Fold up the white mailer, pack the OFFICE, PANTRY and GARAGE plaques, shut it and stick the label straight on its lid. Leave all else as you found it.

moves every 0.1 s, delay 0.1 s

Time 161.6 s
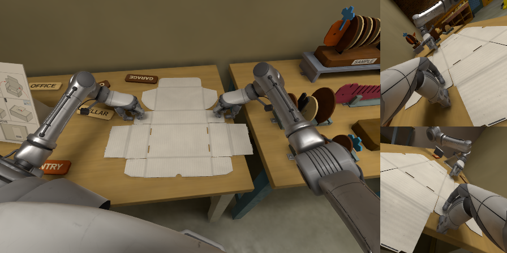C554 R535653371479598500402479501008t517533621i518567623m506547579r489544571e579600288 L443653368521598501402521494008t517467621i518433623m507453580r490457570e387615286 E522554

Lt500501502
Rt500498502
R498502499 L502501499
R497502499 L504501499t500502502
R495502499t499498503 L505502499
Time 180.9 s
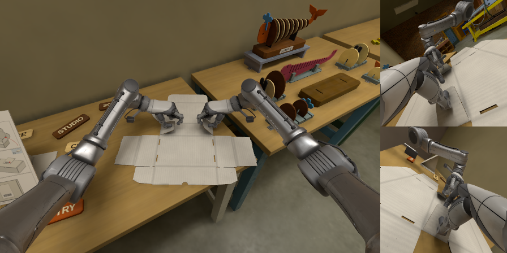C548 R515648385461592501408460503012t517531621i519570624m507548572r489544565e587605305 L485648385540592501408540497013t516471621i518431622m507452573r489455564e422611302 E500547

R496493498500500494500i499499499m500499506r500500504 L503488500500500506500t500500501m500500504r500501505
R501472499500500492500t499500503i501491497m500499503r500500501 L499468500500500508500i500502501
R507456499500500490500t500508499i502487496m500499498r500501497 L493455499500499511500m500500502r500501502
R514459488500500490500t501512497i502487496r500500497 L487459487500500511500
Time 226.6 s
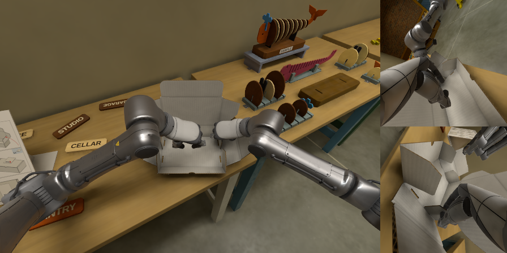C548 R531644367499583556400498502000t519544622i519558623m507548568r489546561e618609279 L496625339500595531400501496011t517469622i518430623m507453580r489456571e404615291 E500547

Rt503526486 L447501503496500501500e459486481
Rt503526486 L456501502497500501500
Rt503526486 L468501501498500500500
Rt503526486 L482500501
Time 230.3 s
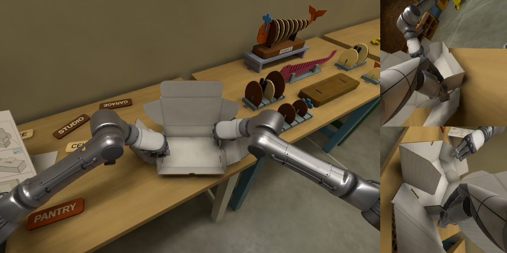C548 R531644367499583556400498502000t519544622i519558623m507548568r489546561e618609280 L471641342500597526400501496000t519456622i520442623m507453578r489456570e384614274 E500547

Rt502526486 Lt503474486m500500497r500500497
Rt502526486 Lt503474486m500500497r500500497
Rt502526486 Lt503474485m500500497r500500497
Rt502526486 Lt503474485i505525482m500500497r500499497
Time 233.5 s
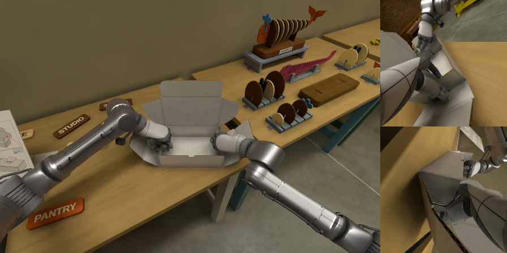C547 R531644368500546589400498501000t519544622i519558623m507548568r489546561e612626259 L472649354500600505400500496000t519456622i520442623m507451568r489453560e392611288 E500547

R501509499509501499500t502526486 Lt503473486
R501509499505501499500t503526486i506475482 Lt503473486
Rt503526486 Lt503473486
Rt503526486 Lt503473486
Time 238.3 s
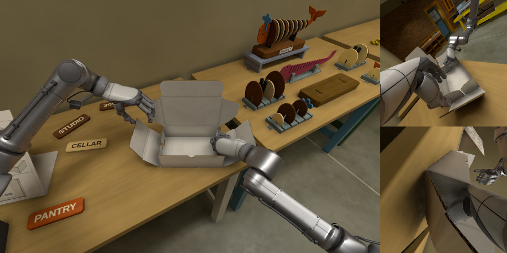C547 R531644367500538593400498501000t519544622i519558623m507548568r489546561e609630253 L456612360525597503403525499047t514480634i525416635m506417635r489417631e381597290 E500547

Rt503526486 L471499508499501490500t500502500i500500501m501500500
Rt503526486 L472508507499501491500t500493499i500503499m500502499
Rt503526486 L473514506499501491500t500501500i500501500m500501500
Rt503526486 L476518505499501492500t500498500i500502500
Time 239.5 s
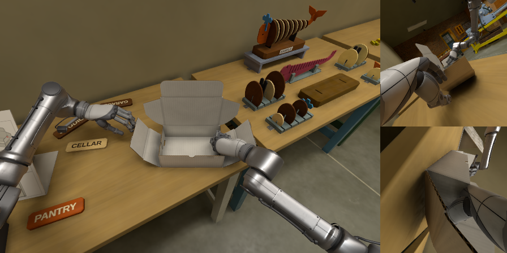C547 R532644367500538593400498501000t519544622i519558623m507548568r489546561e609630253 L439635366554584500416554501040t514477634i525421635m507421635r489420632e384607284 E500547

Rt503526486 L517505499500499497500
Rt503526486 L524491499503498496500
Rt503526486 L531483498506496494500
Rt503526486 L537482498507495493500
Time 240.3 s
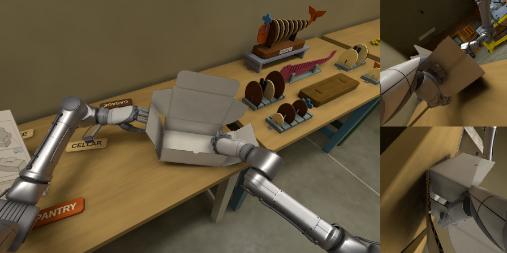C547 R532644368500537593400498501000t518543623i519557623m507548568r489546561e609630253 L463630365565574516425566500039t514477634i525421635m506423635r489420632e392619277 E500547

Rt504528484 L523507499m501495501
Rt504529484 L518513499i501495501
Rt504529484 L518516500i501491502m501492502
Rt504530484 L518516500500501508500i501489502
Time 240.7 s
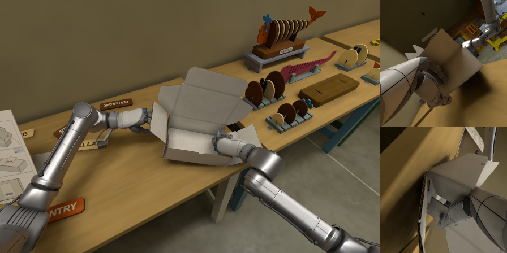C547 R533644368501536593400498502000t518540623i520556623m507548568r489546561e609631253 L471632365567572521427568500034t514478634i524429634m506426634r489420632e397623276 E500547

Rt504531483 L517515500500501516500i501488502m500489502
Rt504531483 L517514499499501520500i501487502m500488502
Rt504532483i506475480 L517514499499500522500i501487503m501485503
Rt504532484 L517513499500501523500i502486503m501483503
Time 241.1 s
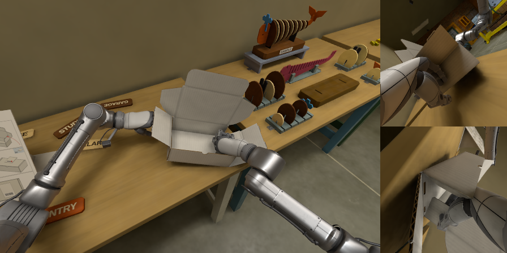C547 R534643369501535594400498502000t518538623i519557625m507548568r489546561e609630253 L473637366553582521416554500034t514477634i524426634m506429634r489421631e397622277 E500547

Rt504533484 L518513499500501523500i502486502m501481503
Rt504533485 L518512499500501522500i502486501m501479503r500497500
Rt505534485 L518511499499501521500m501478504r500496500
Rt505534485i507473477 L516509499499501517500m501477504r500499500
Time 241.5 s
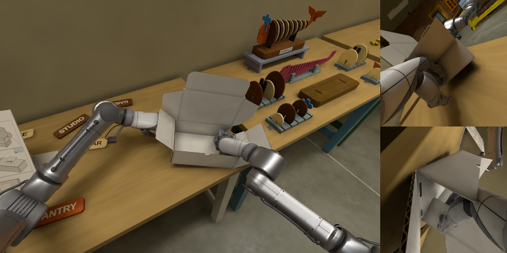C547 R535643369501535594400498502001t517536622i519558626m507548568r489546561e610630253 L473642366530593522405531500038t514477634i525420636m506428634r489421631e395618282 E500547

Rt505535485 Lm502477502
R501500501500500500500t505536485 L502499501500500499500i500494500m502478501
Rt505536485 Li500495500m502477500
Rt504534486 Li500496500
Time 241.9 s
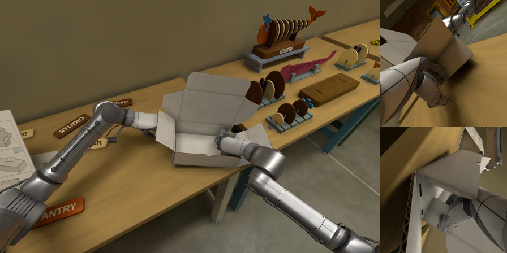C548 R536643369501536593400498502000t517537622i519557625m507548568r489546561e611629252 L472642366531593522405532499043t514477634i526415636m507422636r489420631e394617282 E500547

Rt504533484i506475479 Li500499500m500480501
Rt504533484 Li500500499m500479501
Rt504533484 L505499498i500502499
R494502497t504533484 L503500498499501502500i500503499
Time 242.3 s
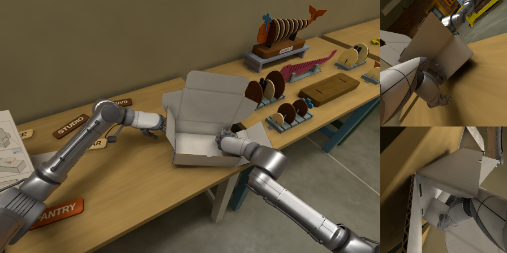C548 R536643369502536593400498503000t517537623i519557625m507548568r489546561e611629252 L472642365528594522404529499042t514478634i525415636m507423635r489420631e394617282 E500547

R493503497t504533484 L497500498498502504500i499504500m500478502
R493504497t504533484 L490502498497502505500i499504500
R492505497t504533484 L482504497496502499500m499480502
R491506496t504533484 L475506496495502492500
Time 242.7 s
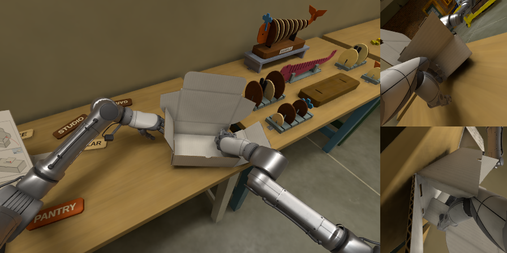C548 R535643368502536593400498502000t518538623i519556624m507548568r489546561e610629252 L468643365525595519403525500044t514478634i525420635m507416636r489420631e392615283 E500547

R491506496t504532484i506477481 L470506497494502487500m499488500
R491506496501499500500t504531484i505478483 L466505498493503485500m499494500
R493507497t504530484i505479484 L462501499493503484500m499500500
R495506498t504530484 L458497499494503484500m500506500
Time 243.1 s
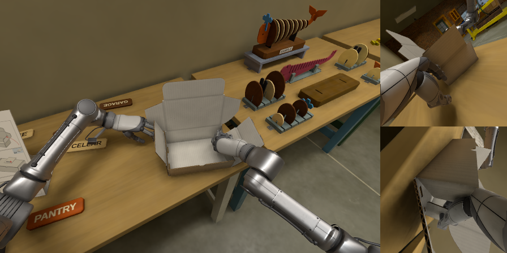C548 R532644367501537593400498502000t518541623i520554622m507548568r489546561e608631252 L456645363544589509410544501049t514478634i525421635m506404637r489420631e389615279 E500547

R497507498t504530484 L456494500495503485500m500509500
Rt504530484 L458494500495503487500m500512499
R500506499501500500500t504530484i505479485 L464494500496502491500m500511499
Rt504530484 L473495500498502495500
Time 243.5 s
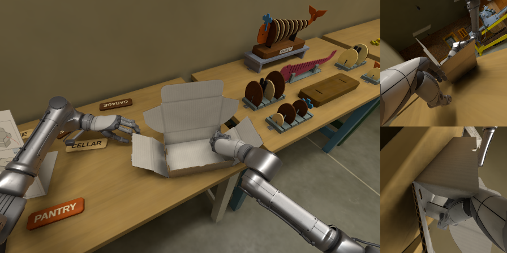C548 R531644367501537593400498502000t518541623i520554622m507548568r489546561e607631252 L439642363562578502422562500043t514478634i525421635m506416636r489420631e386612280 E500547

Rt504530484 L486497500499501498500
Rt504530484
Rt504530484
Rt504530484
Rt504530483
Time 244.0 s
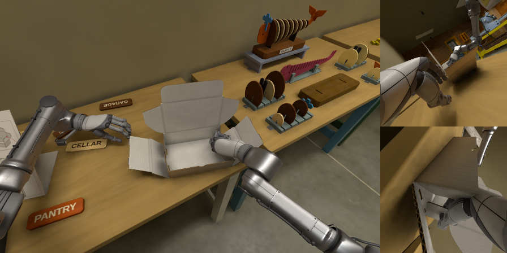C548 R531644367501537593400498502000t518541623i520554622m507548568r489546561e607631252 L434641363564576500424564500041t514478634i525421635m506421636r489420631e385610281 E500547

Rt504530483
Rt504530483i505480485 L501497498500500501500t500499500i500502500m500504499r500503500
Rt504530483 L502489492500498503500t501496500i500504500m500506499r500505500
Rt504530483 L505479484499495506500i500504500m500506500r500505500
Rt504530483 L508468475499493508500t501496500i500504500r500504500
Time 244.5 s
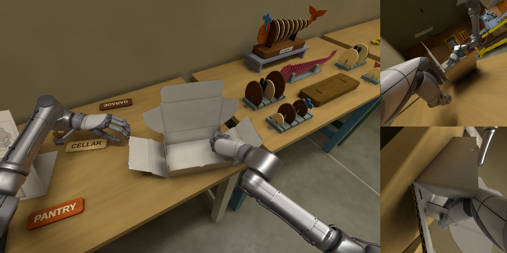C548 R530644367501537593400498502000t518541623i520554622m507548568r489546561e607631252 L434638361562579501421562498035t514475634i525424635m506425635r489424631e384610279 E500547

Rt504530483 L512463468500492511500t500498500i500501500m501500500
Rt504530483i505480486 L521466465501492513500t501489498i500506499m500503499
Rt504530483 L532474466502493514500t500499500i500501500m501500500
Rt504530483 L542484469503495516500t500497500i500502500m500501500
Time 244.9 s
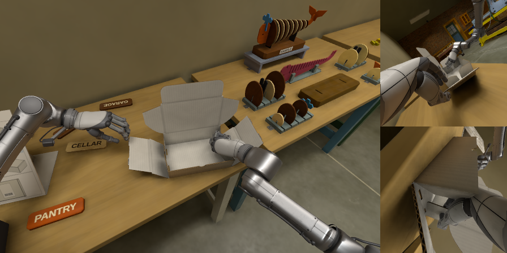C548 R531644367501537593400498502000t518541623i520554622m507548568r489546561e608631253 L441625348546589508412546489024t516468633i525429635m506428635r489427631e372608265 E500547

Rt504530483 L548492472503496517500t499504501i500499501m500499501
Rt504530483 L550498476503497516500m500499500
Rt504530483 L549503482504497516500i500499500e519509523
Rt504530483 L549511493504497517500e531516532
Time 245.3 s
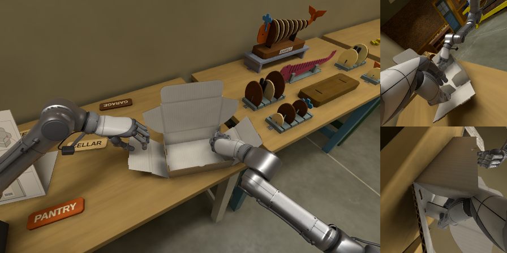C547 R530644367501537593400498502000t518541623i520554622m507548568r489546561e607631253 L459623338522597514404524485027t515471634i525428636m507427635r489427631e370605265 E500547

Rt504530482 L547520501504497516500e539519535
Rt504530482 L540530505504497514500e539520526
Rt504530483 L529535504503498511500e533520513
Rt504530483 L515533502
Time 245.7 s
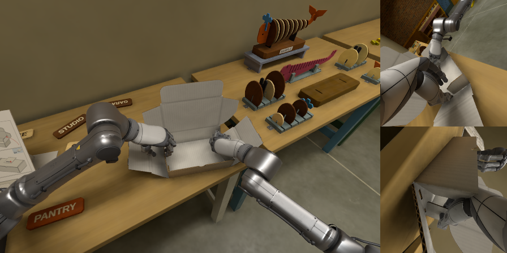C548 R530644367501538593400498502000t518541623i520555622m507548568r489546561e607631253 L476633338499598519402503481028t515471634i525427635m507427635r489427631e384613277 E500547

Rt504530483 L504526500
Rt504530482 L499515500
Rt504530482
Rt504530482 L500500500
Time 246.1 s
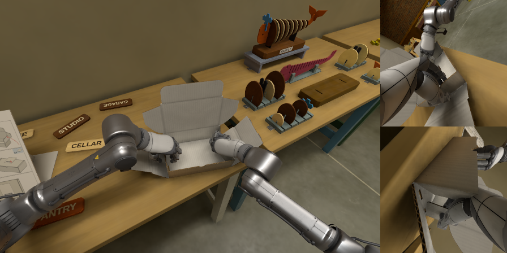C548 R530644367501538593400498502000t518541623i520555623m507548568r489546561e607631253 L478642338496598520402500481028t515471634i525427635m507427635r489427631e389618276 E500547

Rt504530482i505480487
Rt504530482
Rt504530482
Rt504530482
Rt504530482 L499499500
Rt504530482
Rt504530482
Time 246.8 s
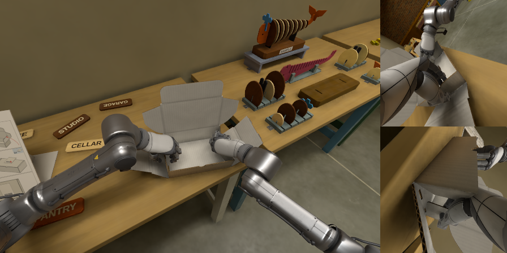C548 R530644367501538593400498502000t518542623i520555623m507548568r489546561e607631253 L478642338496598520402500481028t515471634i525427635m507427635r489427631e389618276 E500547

Rt504530482
Rt504530482 Lt500499500r500501500
Rt504530482 Lt501496500i500504500m500504500r500504500
Rt504530482 Lt501495500i500505500m500505500r500505500
Rt504530482 Lt501495500i500505500m500505500r500505500
Rt504530481 Lt501496500i500505500m500505500r500505500
Rt504530481 Lt501496500i500505500m500505500r500505500
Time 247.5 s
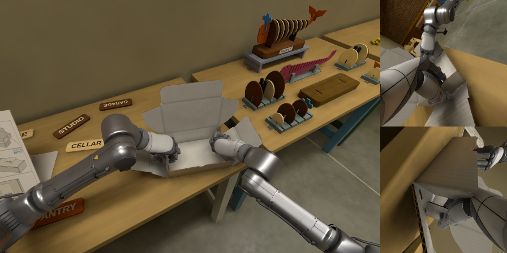C548 R530644367501538593400498502000t518542623i520555623m507548568r489546561e607631253 L478642338496598520402500481019t516467634i525432635m507432635r489432631e389617276 E500547

Rt504530481 Lt501496500i500505500m500505500r500505500
Rt504530481 Lt501496500i500505500m500505500r500505500
Rt504530481 Lt501496500i500505500m500505500r500505500
Rt504530481i504481487 Lt501496500i500505500m500505500r500506500
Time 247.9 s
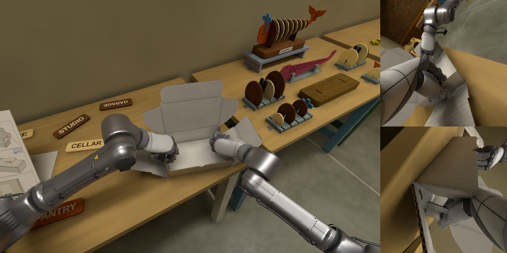C548 R530644367501538593400498502000t518542623i520555623m507548568r489546561e607631253 L478642338496598520402500481007t517462634i525438636m507438635r489438632e389617276 E500547

Rt504530481 Lt501496500i500506500m500505500
Rt504530481 Lt500498500i500502500m500502500r500503500
Rt504530482 Lt502483493i498510495m499504497r500504500
Rt504530482 L500500499t504468484i496517491m499508495
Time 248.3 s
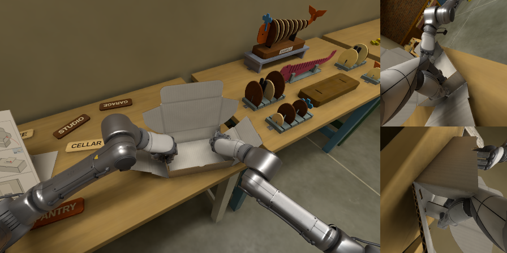C548 R530644367501538593400498502000t518542622i520555623m507548568r489546561e607631253 L478642338496598520402500481001t517460635i525442636m507443636r489444632e389617276 E500547

Rt504529481 Lt505461478i495522488m499511494
Rt504529481 Lt504464480i497523488m499511494
Rt504529481 Lt504464480i497524488m499512494
Rt504530482i504480488 Lt504465480
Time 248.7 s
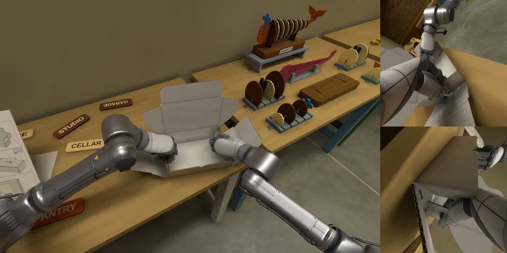C548 R530644367501538593400498502000t518542622i520556623m507548568r489546561e607631253 L478642338496598520402500481000t518456633i524442635m506443635r489448632e389618276 E500547

Rt504530482 Lt504465480i496523488
Rt504530481 Lt504465480
Rt503530481 Lt504465481
Rt503530481 Lt504465481
Rt503530481 Lt503465481
R500505500501500500500t503530481 L500502503496500500500t503465481
R500505500499500500500t503530481 L501506506490499499500t503465481
R501505500496500500500t503530481 L501509508488499498500t503465480
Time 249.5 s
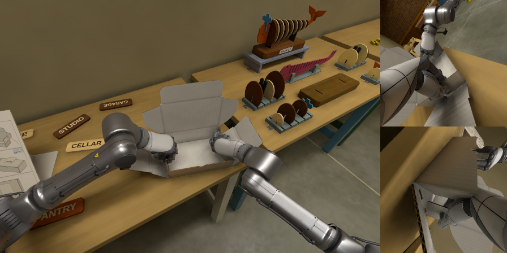C547 R530644367501538592400498502000t518542622i520556623m507548568r489546561e607631253 L478642339497599516402500481000t518456633i524443635m505443635r489448632e389617277 E500547

R501505500493500500500t503530481 L500510508488500497500t503465480
R500504501491500500500t503529481 L498510508490501498500t503464480r500506497
R500504501490500500500t503529481 L497508508492501499500t503464481r500508496
R500504500492500500500t503529481 L494505510495504500500t503465481m500513493
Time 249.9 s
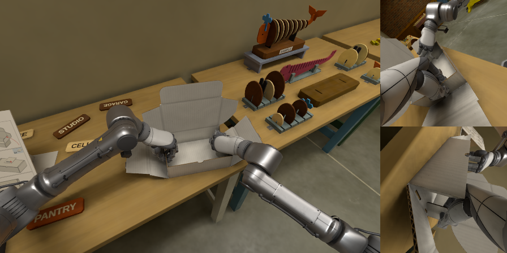C548 R530644367501548588400498502000t518543622i520556623m507548568r489546561e610628257 L478645342500600501402500482000t518456633i524443635m505443635r489449631e390615282 E500547

R501504499495500500500t503529482 L491503513498507500500t503464480i496522489r500503498
Rt503529482 L489503517500508500500t502464480r500502499
Rt503529482 L489503518500508500500t502464480
R500505500500500499500t503529482 L491503516500508500500t502464480r500502499
